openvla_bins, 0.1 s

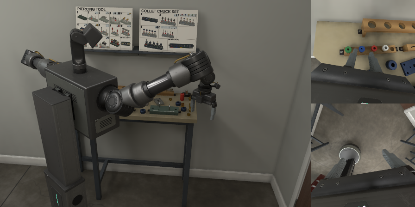R 237 50 1457, -1 89 46, 73 32 -60, 110. L -601 -121 2271, 23 37 90, 94 17 -31, 34. Base. Camera 1032, 1 -89 -46

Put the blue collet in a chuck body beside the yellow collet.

128 128 128 128 128 128 255 129 129 130 128 128 128 79 128 128 128
